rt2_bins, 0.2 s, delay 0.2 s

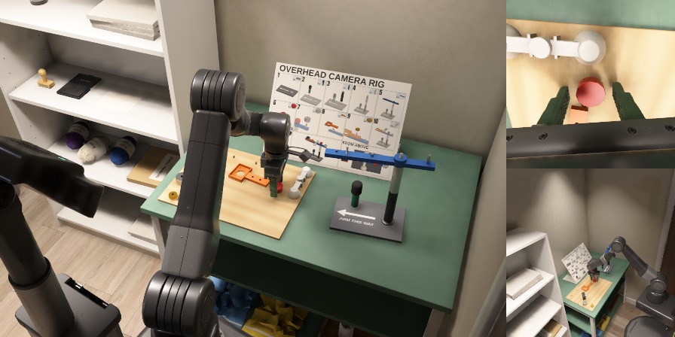R 630 127 32, 0 0 -100, -95 -31 0, 57. Camera -343 -483 1143, 60 43 -67, 56 -83 -3

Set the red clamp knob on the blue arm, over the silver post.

0 128 128 128 128 128 128 215
